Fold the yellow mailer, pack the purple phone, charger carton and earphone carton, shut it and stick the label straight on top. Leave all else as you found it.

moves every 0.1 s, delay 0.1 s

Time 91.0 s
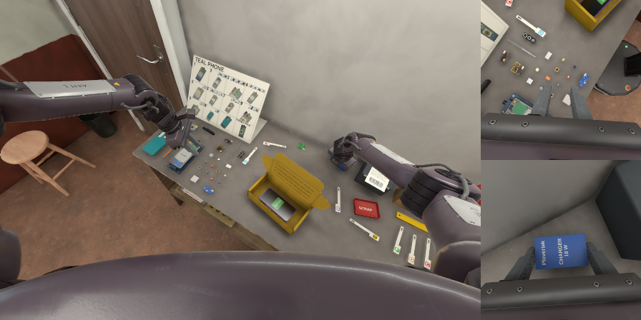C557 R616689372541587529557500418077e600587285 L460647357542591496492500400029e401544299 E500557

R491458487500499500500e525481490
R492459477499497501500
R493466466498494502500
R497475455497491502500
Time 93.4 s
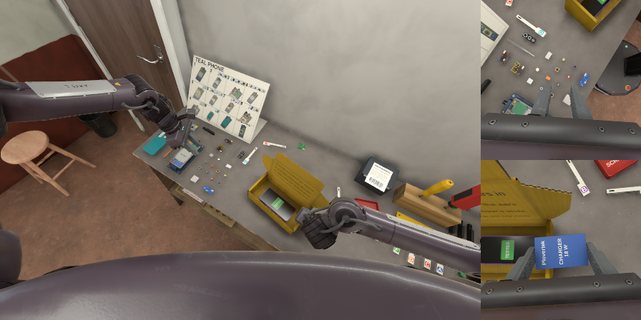C557 R557671303529589536577500436077e611599247 L460647358542591497492500400029e401544299 E500557

R460503536501503498500e449544506
R459502540502503498500e451531522
R460501539502503499500e456520532
R463501535502502499500e462511534
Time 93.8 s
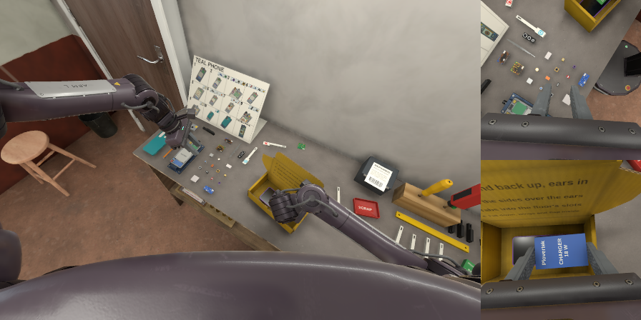C557 R542672318533587536574499432077e590614254 L460647358542591497492500400029e402544300 E500557

R472500525e472505528
R483500516501500500500
R492499507
hold
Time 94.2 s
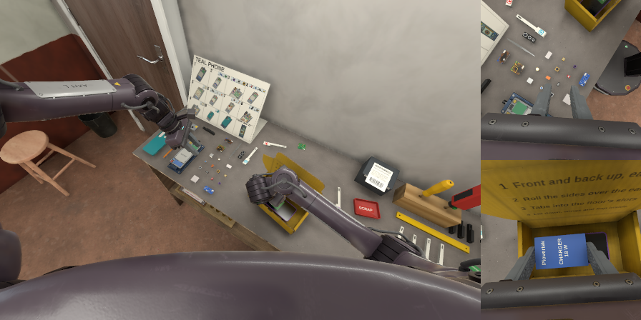C557 R531673328535587536572499431077e582615261 L460647357542591497492500400029e402544299 E500557

hold
hold
hold
hold
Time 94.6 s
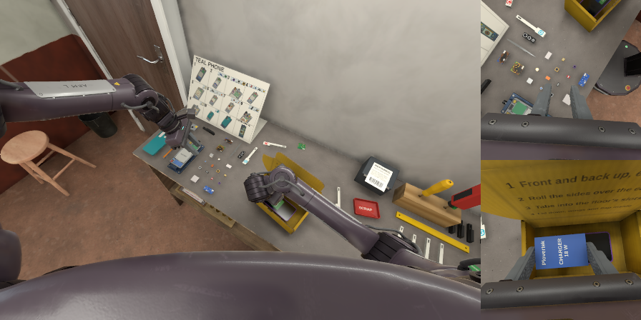C557 R531673328534587536573500431077e581615262 L460647358542591497492500400029e402544299 E500557

R501500499
R502501500
hold
R501499499
hold
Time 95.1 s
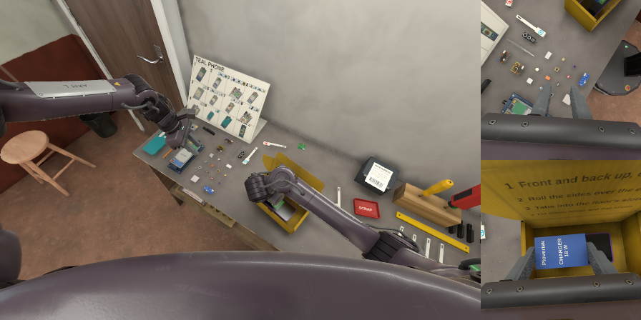C557 R531673328534587536573500431077e582615262 L460647357542591496492500400029e402544299 E500557

hold
R500511499500501500500
R499523499
R501528500
R501527499
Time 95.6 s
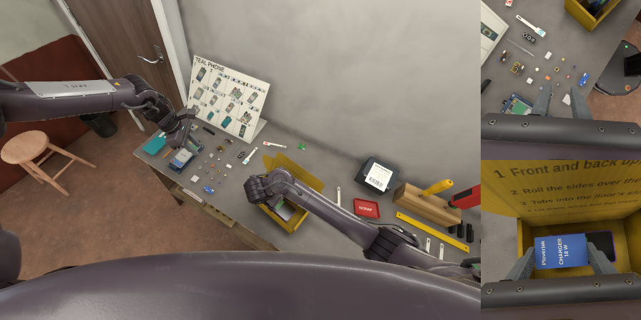C557 R531680329535587536572500431077e583612268 L460647358542591497492500400029e402544300 E500557

R501521499
R501513499
R500507498
R500504498
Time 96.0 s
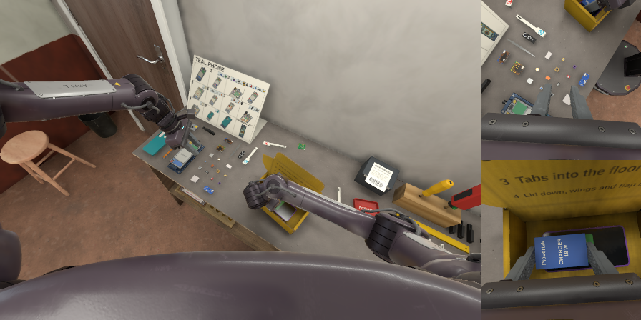C557 R531688328535587536572500430077e584609272 L460647357542591497492500400029e402544299 E500557

hold
hold
R501500500500500500510
hold
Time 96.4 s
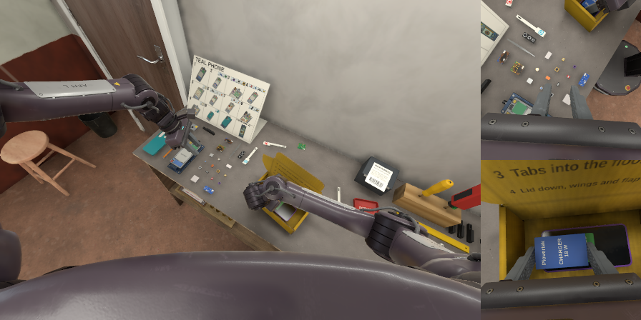C557 R531689329535587536572500431077e584609272 L460647358542591497492500400029e402544299 E500557

hold
hold
hold
hold
R500489498
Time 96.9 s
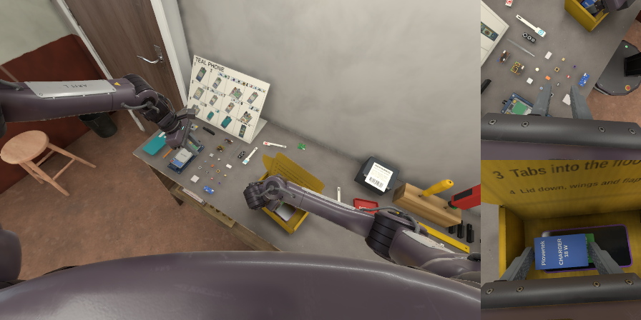C557 R531689329535587536572500431087e584609272 L460647357542591496492500400029e402544299 E500557

R501478497
R506467493
R513462487
R527469475500501500500
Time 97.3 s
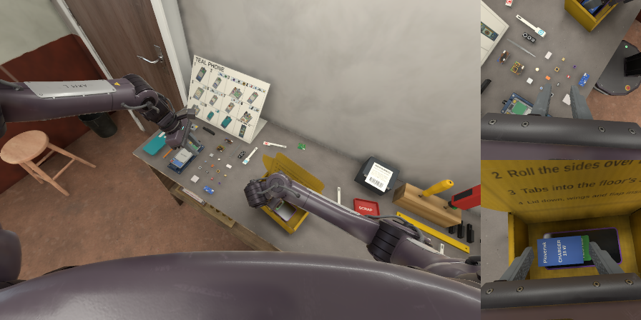C557 R534676326534587536572500431087e586613261 L460647357542591496492500400029e402544299 E500557

R539481464
R546489457500501500500
R549493454500502500500
R549495453
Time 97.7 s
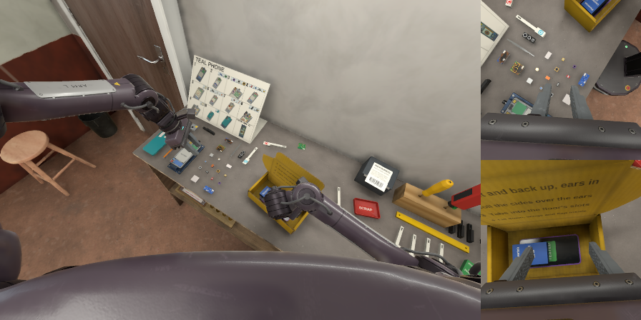C557 R552670309535587535571500429087e603607244 L460647358542591497492500400029e401544300 E500557

R546495456500501500500
R536497466
R527499477
R522499483499501500500e522463508
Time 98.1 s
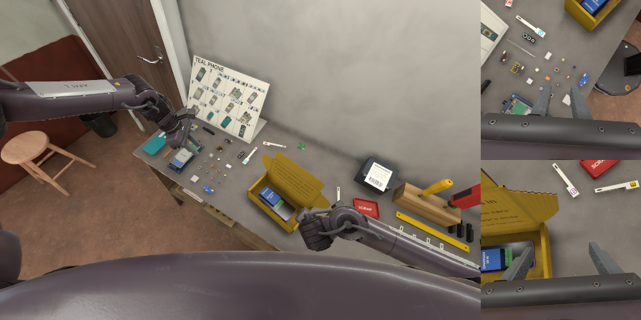C557 R567668295535587535570501429087e621586244 L460647358542591497492500400029e401544300 E500557

R521499483e520461507
R523500482e517458509
R527501484500501500500e514459505
R529502486e511464497
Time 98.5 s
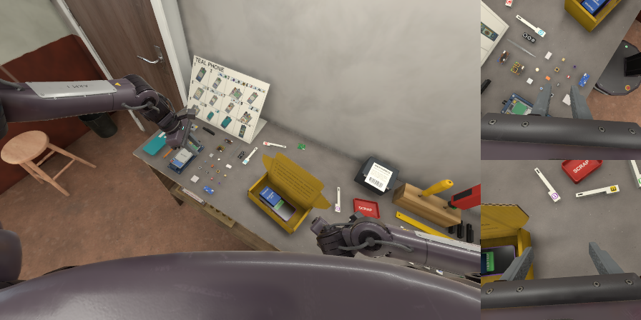C557 R577668288535587534570500428087e628567247 L460647358542591496492500400029e401544300 E500557

R529502486e507472489
R531502486500501501500
R544502484
R557503482500501500500
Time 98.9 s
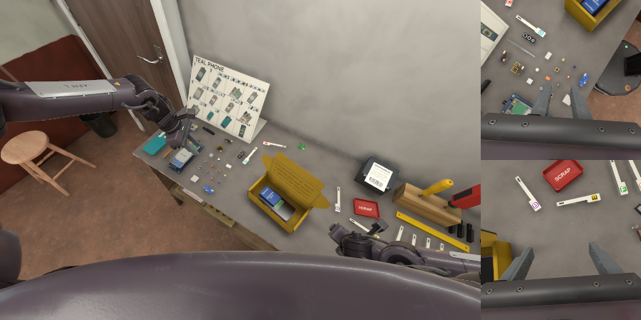C557 R594669282535588533569500427087e631554241 L460647358542591496492500400029e401544300 E500557

R564504481500501500500
R564504481
R564504481500501501500
R563503482500502501500
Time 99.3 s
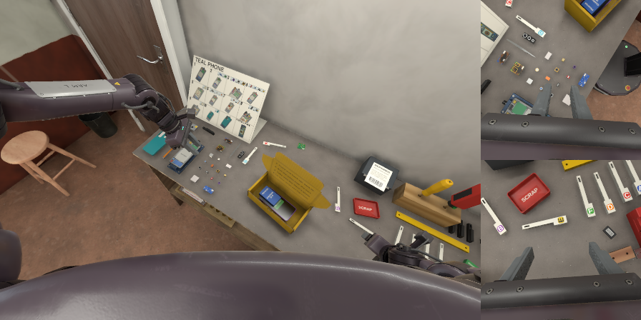C557 R619671276535588533568500427087e631539235 L460647358542591497492500400029e401544300 E500557

R563503482499502500500
R563503482
R564503481499501500500
R564504481
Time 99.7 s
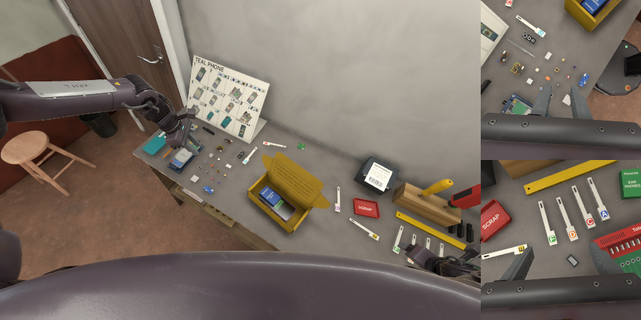C557 R648672268535588531566500425087e630535234 L460647358542591496492500400029e401544300 E500557

R563504482500501500500
R562503482500501500500
R560502482500502500500
R556502484
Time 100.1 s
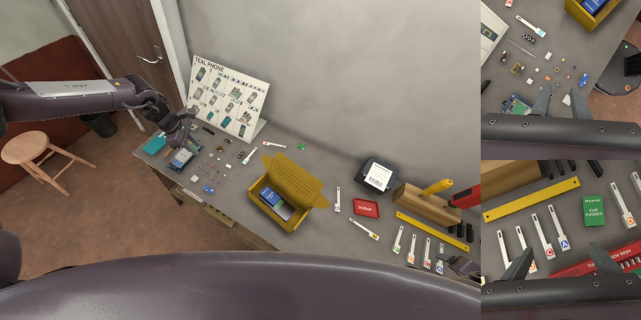C557 R676674261535589530565500424087e631541236 L459647358542591497492500400029e401544300 E500557

R542501488
R526500491
R512499495
hold
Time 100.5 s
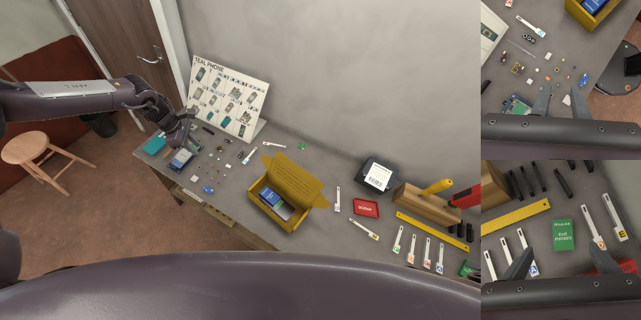C557 R692676256535589530564500423087e631547237 L459647358542591497492500400029e401544300 E500557

hold
hold
R500499500500500500500
hold
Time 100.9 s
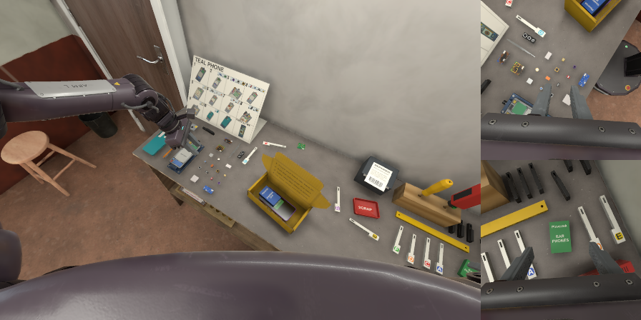C557 R692675256535589530564500423087e631547237 L459647358542591497492500400029e401544300 E500557

R500503500500500500472
R501510502
R503517504
R506523506
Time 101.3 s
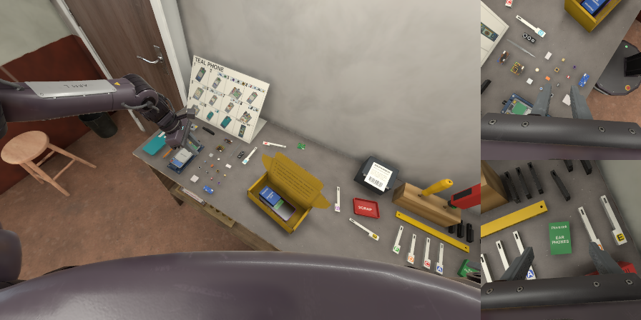C557 R693679257535589529564500423087e631553239 L459647358542591497492500400029e401544300 E500557

R508524506
R508522506500501500500
R506517504
R504512503
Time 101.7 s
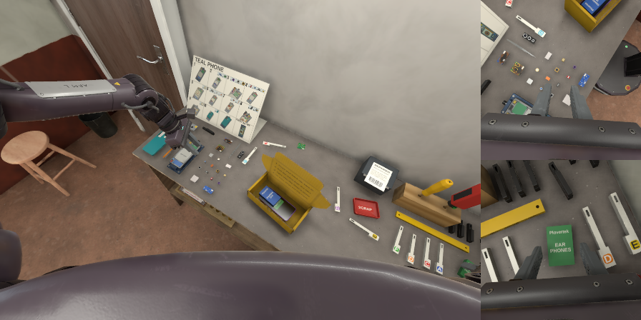C557 R697689260535589529564501423059e628566241 L459647358542591496492500400029e401544300 E500557

R502507502
hold
hold
hold
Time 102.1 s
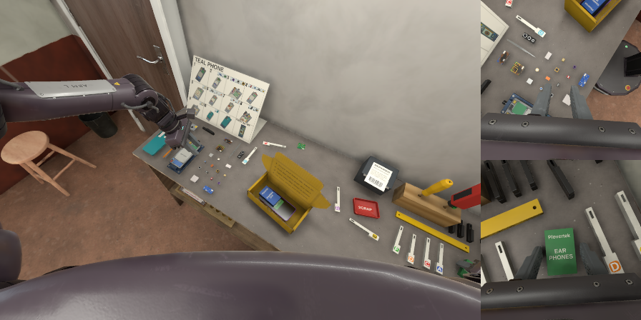C557 R698692261535589529564500423059e628569241 L459647358542591497492500400029e401544300 E500557

hold
hold
R498498499
hold
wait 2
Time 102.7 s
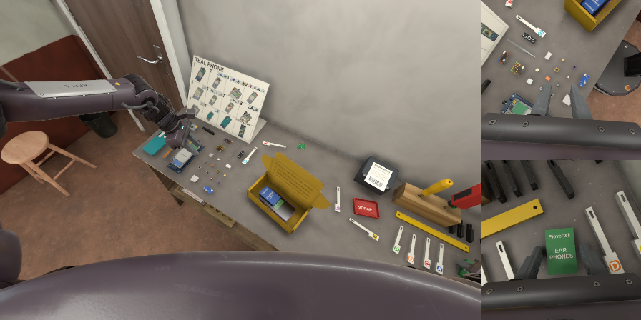C557 R698692261535589529564500423059e628569241 L459647358542591497492500400029e401544300 E500557

R499499499500500500497
hold
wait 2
R499499499500500500497
hold
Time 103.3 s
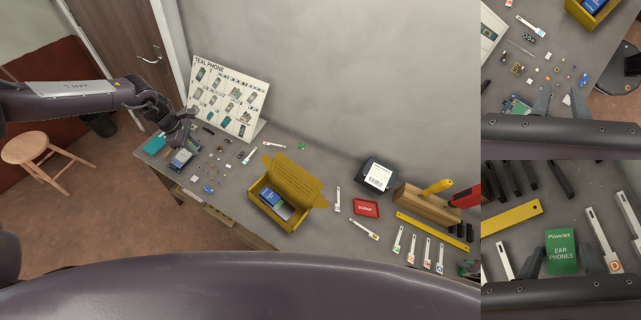C557 R698692261535589529564500423053e628569241 L459647358542591497492500400029e401544300 E500557

R499498499500500500497
hold
R499499499500500500497
hold
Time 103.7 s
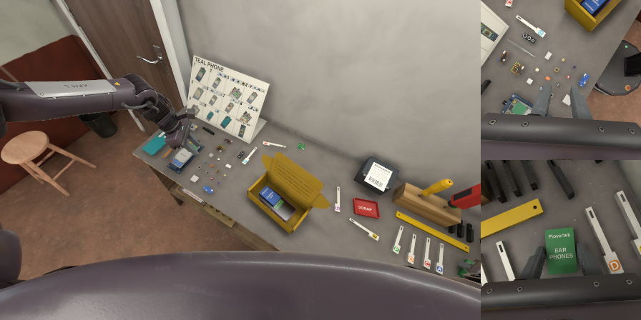C557 R698692261535589529564500423047e628569241 L459647358542591497492500400029e401544300 E500557

R499499499500500500497
hold
R499498499500500500497
hold
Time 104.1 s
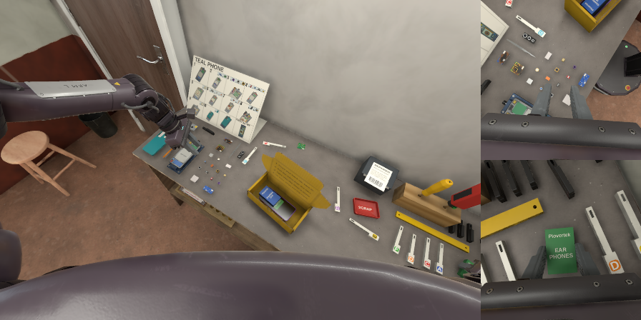C557 R697692261534589529564500423045e628569241 L459647358542591497492500400029e401544300 E500557

R499499499500500499497
hold
hold
hold
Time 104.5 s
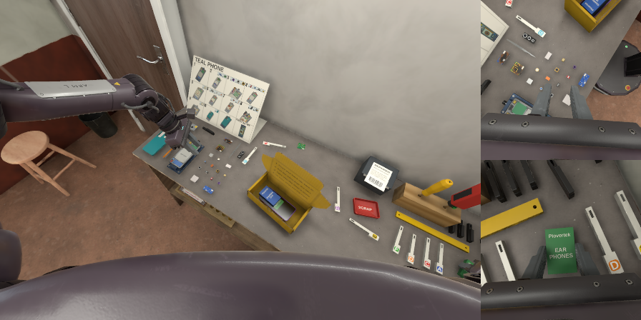C557 R698692261535589529564500423044e628568241 L459647358542591497492500400029e401544300 E500557

R498490498
R495479497
R489467496500498500500
R479462496500496500500
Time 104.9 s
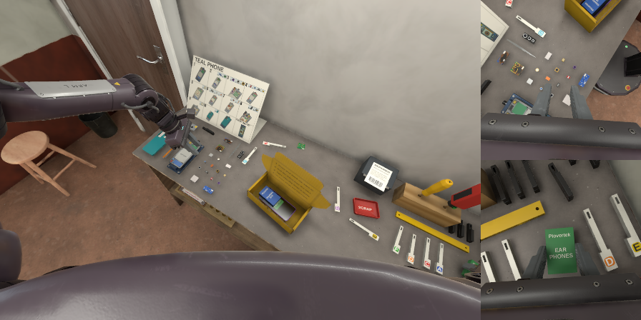C557 R695684260535589529565500424044e630557240 L459647358542591496492500400029e401544300 E500557

R466469500500492500500
R454480506501487501500
R445490509501484501500e498475491
R441495511500483500500e498482491
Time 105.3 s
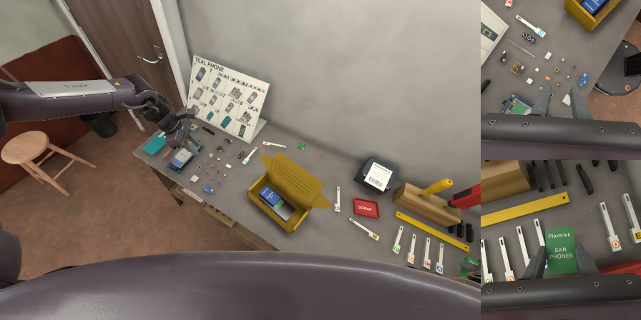C557 R677674262529589535577500436044e631541236 L459647358542591496492500400029e401544300 E500557

R438498512500482500500
R439498511500482500500
R439497511500482500500
R439497511500482501500
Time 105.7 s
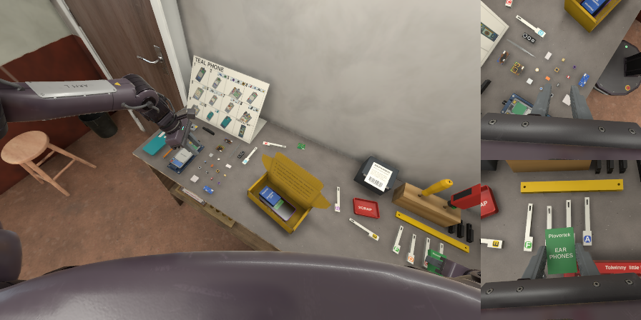C557 R647673268518589541592499462044e630536234 L459647358542591496492500400029e401544300 E500557

R439497512500482501500
R439497511501482500500
R439497511501482500500
R439497511500482500500
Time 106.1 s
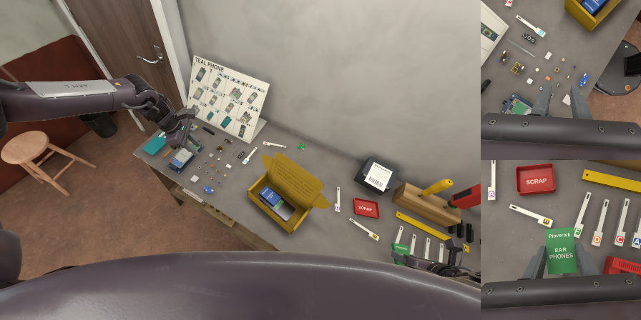C557 R620672274506589545599500488044e630536235 L460647358542591497492500400029e401544300 E500557

R440497512500482500500
R439497512500482500500
R438497511500482501500
R439497511500482501500
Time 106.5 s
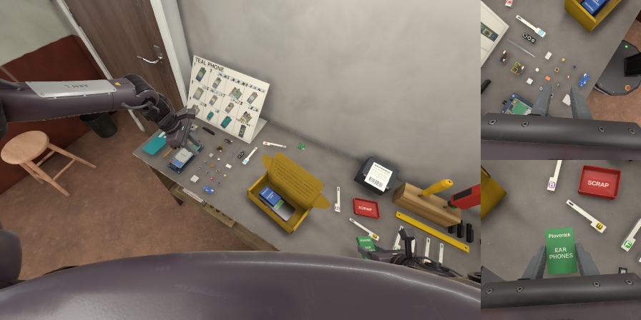C557 R597671278494589545599500513044e631540236 L460647358542591497492500400029e401544300 E500557

R440497513500482500500
R442498517500482500500
R447499525500482500500
R451501532500482500500
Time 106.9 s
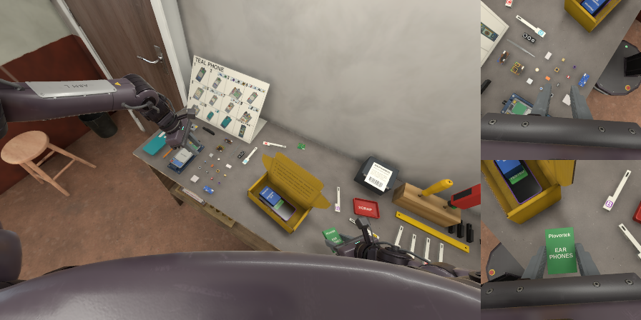C557 R572671287482589541592500539044e631550240 L460647358542591497492500400029e401544300 E500557

R454502538500482501500
R457502542500482501500
R460502542500483500500
R463502538500485500500e487532533
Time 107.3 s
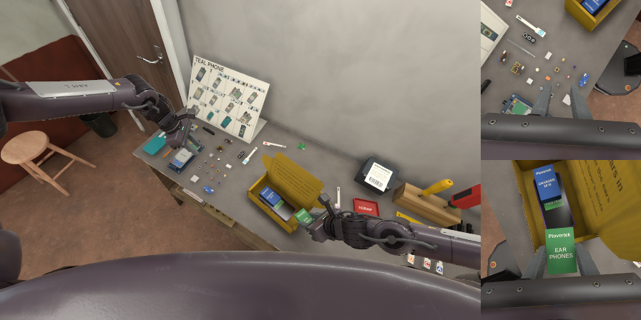C557 R551672307470589535576500565044e628566249 L460647358542591497492500400029e401544300 E500557

R472501528500488500500
R481500518500492500500
R491500507
hold
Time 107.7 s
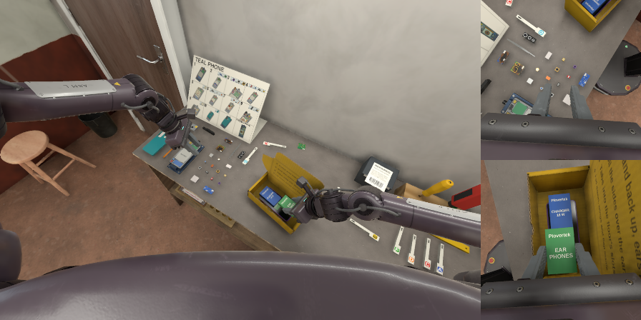C557 R544673313467589531570500572044e625573257 L460647357542591497492500400029e401544299 E500557

hold
hold
hold
hold
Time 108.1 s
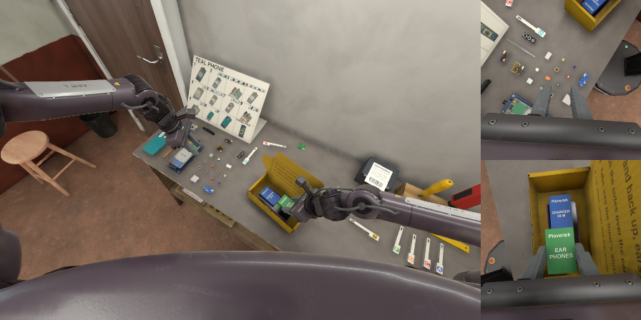C557 R544673314467589531570500572044e624573257 L460647358542591497492500400029e401544300 E500557

R500500499
R500501499
hold
hold
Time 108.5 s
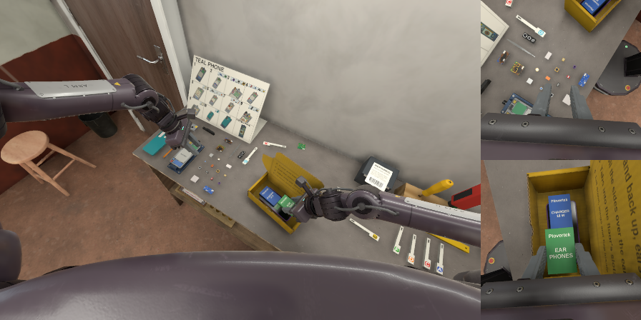C557 R544673314467589531570500572044e624573257 L460647358542591497492500400029e401544300 E500557

hold
R501511500
R502522501
R501528501
R500528500
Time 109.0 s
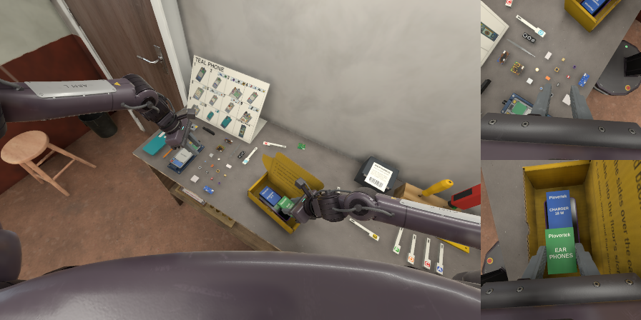C557 R545680314467589531570501572044e622577258 L460647358542591497492500400029e401544300 E500557

R499521499
R500513498
R500508499
R499505499
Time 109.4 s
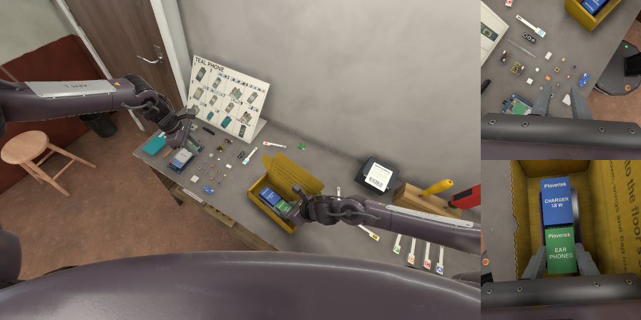C557 R545689314467589531570500572044e620581259 L460647358542591497492500400029e401544300 E500557

hold
hold
R500500499500499499510
hold
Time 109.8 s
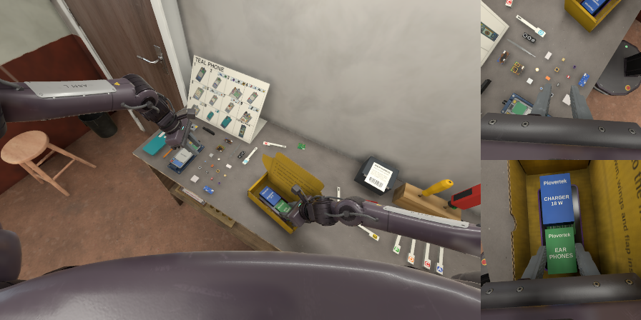C557 R545689314467589531569500572044e620582259 L460647358542591497492500400029e401544300 E500557

R500500499500500500500
hold
R500499499
hold
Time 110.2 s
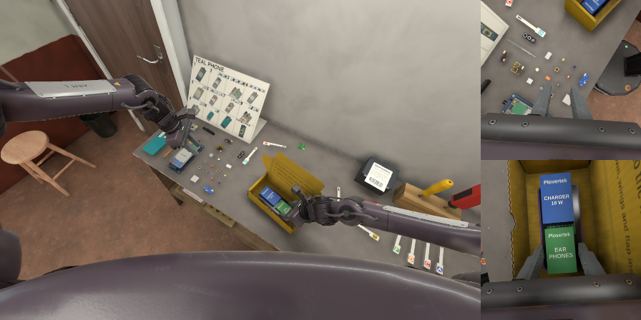C557 R545689314467589531569500572054e620582259 L460647358542591496492500400029e401544300 E500557

R500499499
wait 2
R502492497
R504483494
R504471491
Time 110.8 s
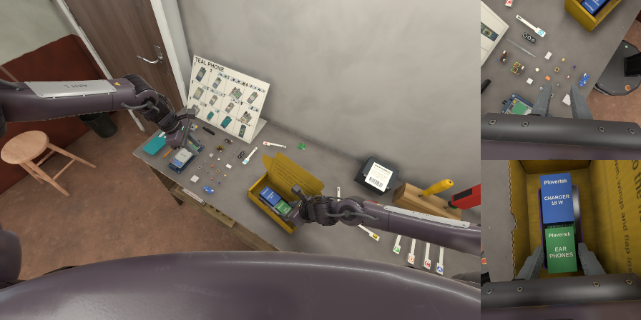C557 R546686313468589531569500572054e622579258 L460647358542591496492500400029e401544299 E500557

R501462488
R493459486
R485461486
R485470489
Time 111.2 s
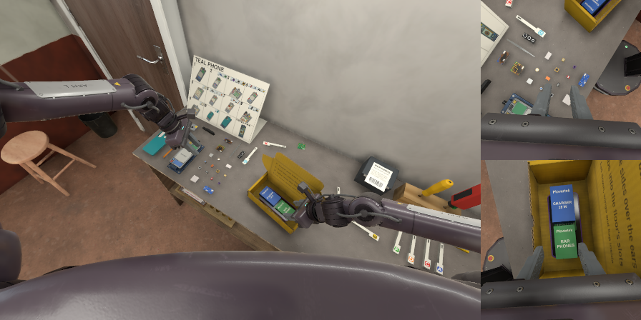C557 R544671308467589531569500572054e626571254 L460647358542591497492500400029e401544300 E500557

R488482492
R494492496
R498497498
hold
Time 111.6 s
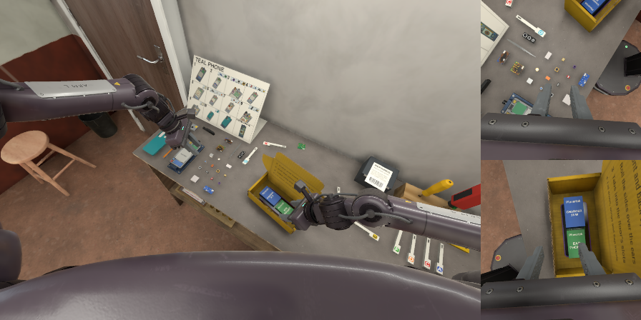C557 R540664306468589531569500572054e626570254 L460647358542591496492500400029e401544300 E500557

hold
B500500499
B500502494
B500506484
B501511471
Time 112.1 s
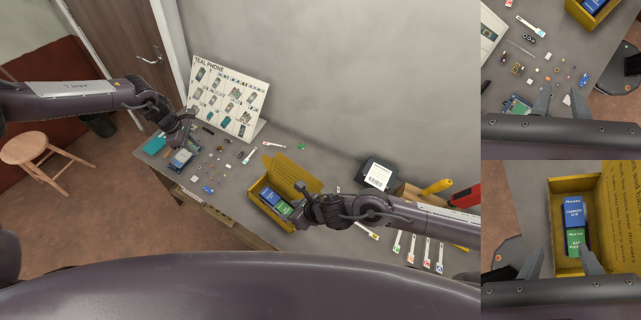C557 R540664306467589531569500572054e626570253 L460647358542591497492500400029e401544300 E500557

B501515460
B501518450
B502521442
B503524434
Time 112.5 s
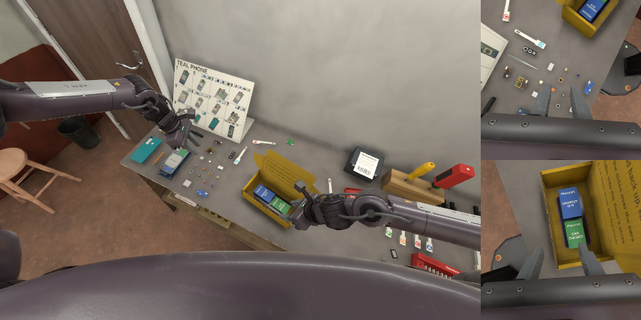C557 R540664306467589531569500572054e626570254 L460647358542591497492500400029e401544300 E500557

B503526429
B502527425
B502528424
B503528425
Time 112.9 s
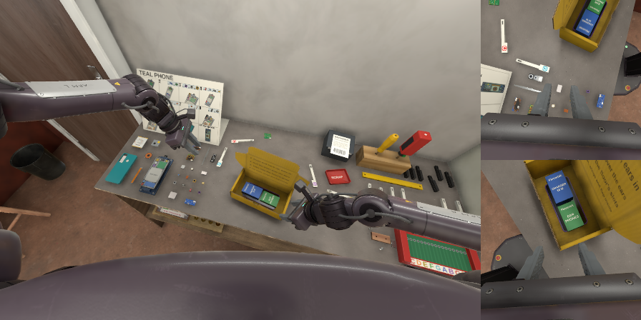C557 R540664306467589531569500572054e626570250 L460647358542591496492500400029e402544302 E500557

B503527427
B503525430
B502523436
B502520444
